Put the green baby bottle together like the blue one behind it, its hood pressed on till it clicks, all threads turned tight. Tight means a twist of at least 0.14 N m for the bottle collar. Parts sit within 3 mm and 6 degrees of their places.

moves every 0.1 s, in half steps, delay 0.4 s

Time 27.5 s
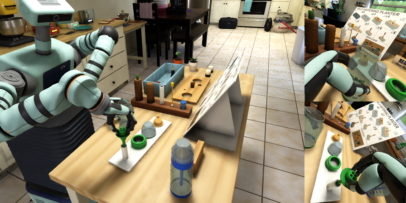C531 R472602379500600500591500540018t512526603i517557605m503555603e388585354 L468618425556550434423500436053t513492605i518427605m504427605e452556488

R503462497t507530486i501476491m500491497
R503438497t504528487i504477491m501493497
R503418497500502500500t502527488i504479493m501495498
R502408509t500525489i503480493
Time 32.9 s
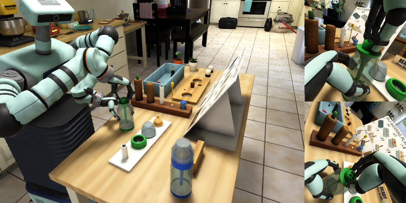C531 R468599424500600500593500538019t514524604i519558605m504554604e402579361 L468618425555551434423500436053t513493605i518427605m504427605e452556488

R521452497500506503500t500489500i499509500m500510501
R543456500500508500500t500487500i499511500m500512501
R564500500500508500500i499507500
R579550502502508499500
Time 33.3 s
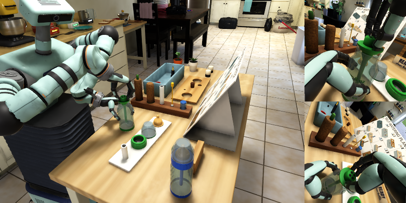C531 R469596423500600500593500537024t513522604i519560605m504557604e403578362 L468618425555551434423500436053t513493605i518427605m504427605e452556488

R584574501502510499500t499498500m500502500 L502504496
R579576502499510498500
R571568502499508498500
R562560501500508497500
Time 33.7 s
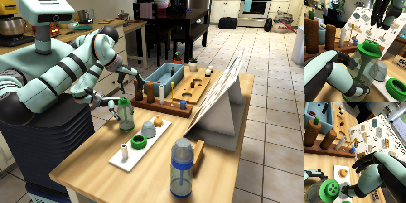C531 R479591424499600500595501531046t513510604i518570605m504568605e409574367 L468618425555551434423500436053t513493605i518427605m504427605e452556488

R551550500500506497500
R537538499500504497500
R521524497
hold
